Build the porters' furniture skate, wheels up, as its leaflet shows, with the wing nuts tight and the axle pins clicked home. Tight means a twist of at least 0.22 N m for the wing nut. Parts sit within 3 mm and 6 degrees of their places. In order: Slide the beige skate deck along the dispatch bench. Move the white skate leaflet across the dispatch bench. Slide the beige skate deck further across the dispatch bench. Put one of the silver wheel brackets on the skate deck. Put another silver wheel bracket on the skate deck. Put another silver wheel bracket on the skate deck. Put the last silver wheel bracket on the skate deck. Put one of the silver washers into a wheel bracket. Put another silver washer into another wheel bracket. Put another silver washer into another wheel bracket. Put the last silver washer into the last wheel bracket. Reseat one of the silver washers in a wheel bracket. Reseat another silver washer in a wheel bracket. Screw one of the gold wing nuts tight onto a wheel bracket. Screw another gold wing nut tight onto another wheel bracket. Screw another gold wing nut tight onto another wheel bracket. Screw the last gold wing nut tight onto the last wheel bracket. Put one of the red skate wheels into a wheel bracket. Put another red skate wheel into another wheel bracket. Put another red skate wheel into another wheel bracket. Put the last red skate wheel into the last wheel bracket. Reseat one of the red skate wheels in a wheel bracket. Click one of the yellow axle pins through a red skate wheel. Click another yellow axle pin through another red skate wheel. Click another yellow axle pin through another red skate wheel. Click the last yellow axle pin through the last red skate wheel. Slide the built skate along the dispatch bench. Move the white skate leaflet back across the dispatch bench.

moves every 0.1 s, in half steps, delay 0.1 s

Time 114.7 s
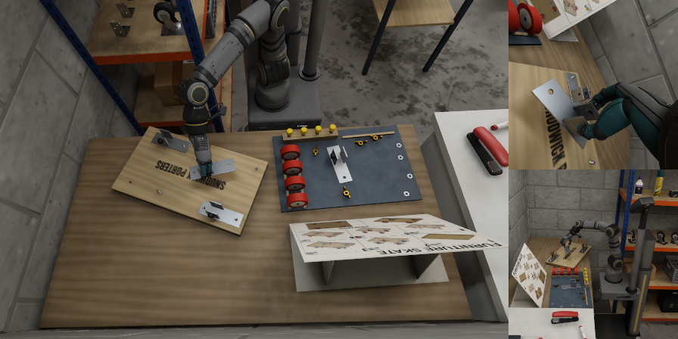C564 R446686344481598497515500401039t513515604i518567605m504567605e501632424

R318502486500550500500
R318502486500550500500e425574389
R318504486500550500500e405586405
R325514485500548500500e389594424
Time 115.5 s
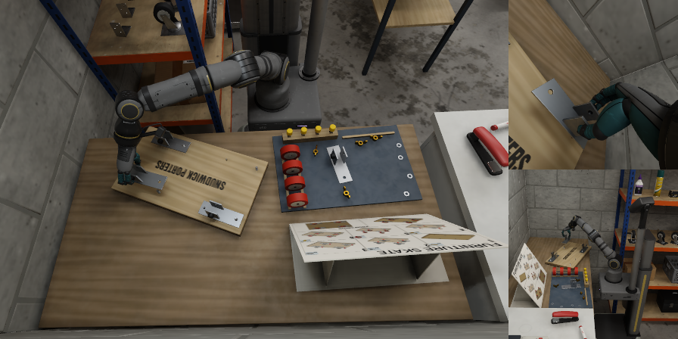C564 R396692341483598506468501405039t513515604i518567605m504567605e478655400

R486516497
R496504500499502502500
hold
hold
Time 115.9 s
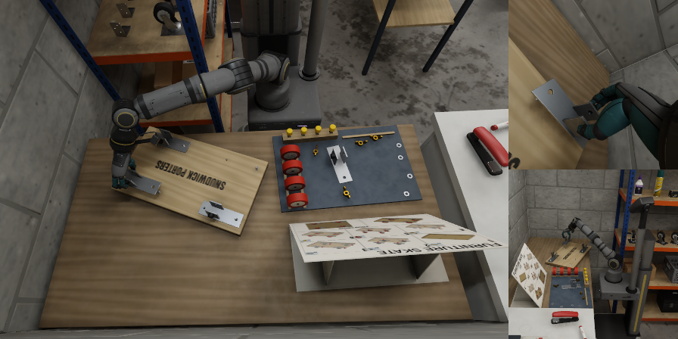C564 R393695340482598506466500406039t513515604i518567605m504567605e477656399

R504516500501500503500
R506532501500500504500
R507534499
R506526501
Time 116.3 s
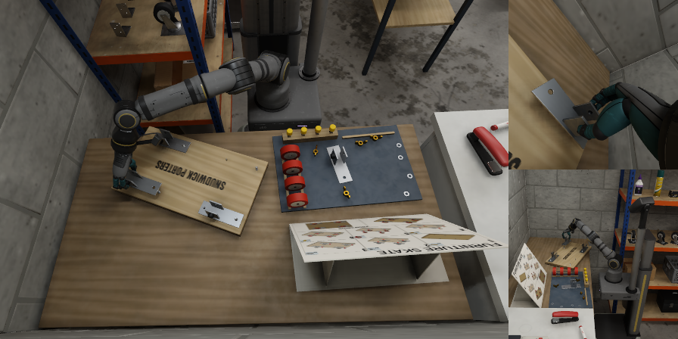C564 R394698340481598506466499406039t513515604i518567605m504567605e479655399

R504514500
R503510499
R500508500
R500510500
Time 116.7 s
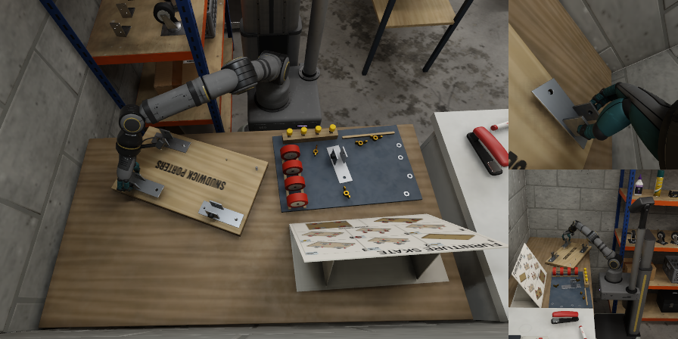C564 R394701340480598506466499406039t513515604i518567605m504567605e479655398

R500512500
R502514501
R503514499
R502514501
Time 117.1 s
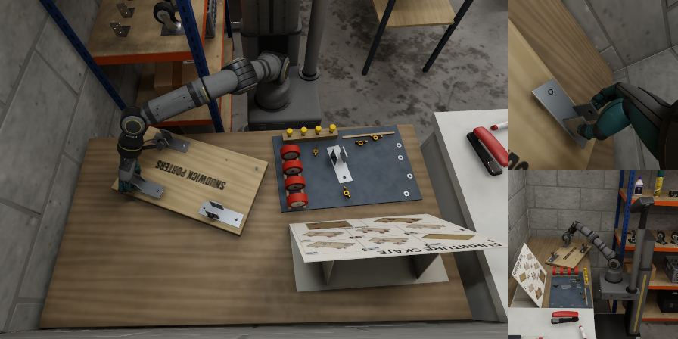C564 R394703340480598506466499406039t513515604i518567605m504567605e479655398

R502514501
R500514500
R500510500
hold
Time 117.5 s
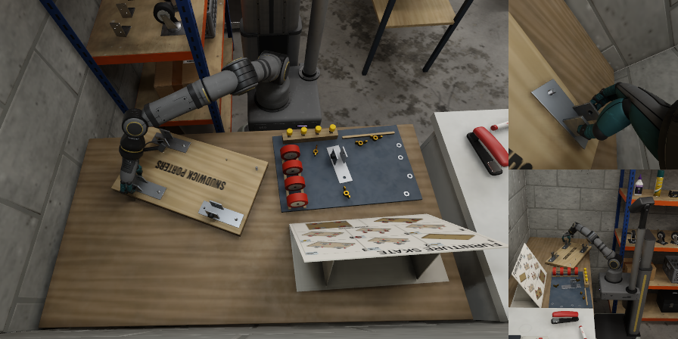C564 R394705340480598506466499406039t513515604i518567605m504567605e480656398

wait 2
R500504500500498500500t501509499i499494500m500496499
Rt501500500i500499500m500499500
Rt500499500i500501500m500501500
Rt500499500i500501500m500502500
